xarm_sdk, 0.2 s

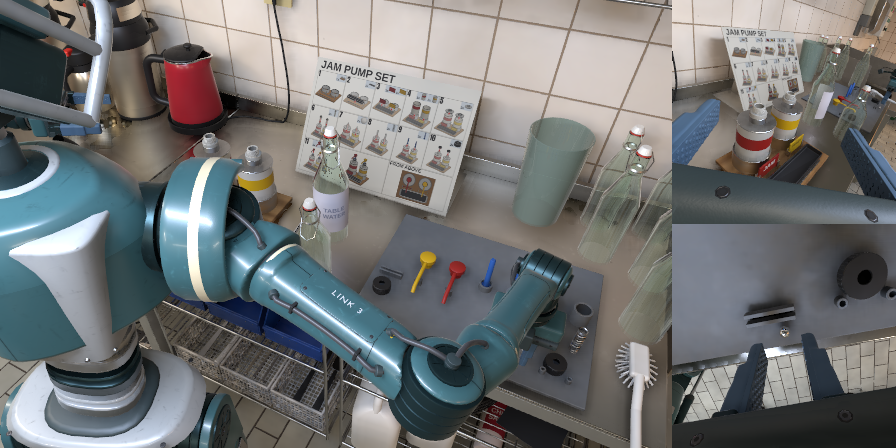R 112 -668 58, 1 0 -100, -35 -94 0, 32. L 498 167 273, 24 -97 -10, -97 -24 -1, 110. Base. Camera -400 -401 819, 73 6 -68, 7 -100 0
right.set_servo_cartesian([112.0, -667.9, 58.5, -179.9, -0.4, -20.3])
right.set_gripper_position(250)
left.set_servo_cartesian([498.2, 167.4, 273.3, -173.0, -84.3, -83.3])
left.set_gripper_position(850)
base.move(0.0, 0.0, 0.0)

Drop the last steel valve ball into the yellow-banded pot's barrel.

right.set_servo_cartesian([112.5, -668.8, 34.7, -179.9, -0.5, -20.3])
left.set_servo_cartesian([498.3, 167.5, 273.2, -172.9, -84.3, -83.4])
